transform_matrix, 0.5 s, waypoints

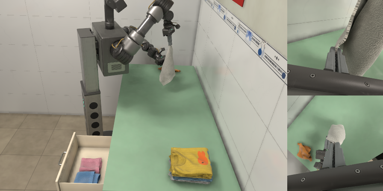R 494 -37 1192, 17 -10 -98, -74 -67 -6, 2. L 534 13 970, 40 -86 -31, -91 -42 0, 3. Base. Camera -310 -1638 1838, 30 79 -53, 94 -34 3
right matrix: 0.650 -0.742 0.166 0.494 -0.737 -0.668 -0.100 -0.037 0.185 -0.057 -0.981 1.192; gripper: 0.002
left matrix: 0.129 -0.910 0.395 0.534 -0.281 -0.416 -0.865 0.013 0.951 0.001 -0.310 0.970; gripper: 0.003
base: 0.000 0.000 0.000

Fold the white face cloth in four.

right matrix: 0.876 -0.433 0.213 0.487 -0.434 -0.900 -0.045 -0.053 0.211 -0.053 -0.976 1.184; gripper: 0.000
left matrix: 0.144 -0.933 0.330 0.527 -0.383 -0.360 -0.851 0.027 0.913 -0.004 -0.409 0.975; gripper: 0.000
